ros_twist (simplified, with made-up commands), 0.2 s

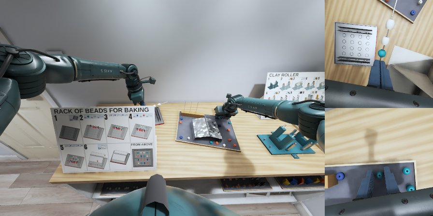R 640 -398 25, 40 -5 -92, -8 -100 2, 23. L 585 72 168, 2 -22 -98, -100 -8 -1, 0. Base. Camera 114 -4 573, 76 -3 -65, -4 -100 0

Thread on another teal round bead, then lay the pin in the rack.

right_twist: {linear: {x: -0.001, y: -0.001, z: -0.005}, angular: {x: 0.00, y: 0.00, z: 0.00}}
right_gripper: {position: 0.023}
left_twist: {linear: {x: 0.000, y: 0.000, z: 0.000}, angular: {x: 0.00, y: 0.00, z: 0.00}}
left_gripper: {position: 0.000}
cmd_vel: {linear: {x: 0.000, y: 0.000}, angular: {z: 0.00}}
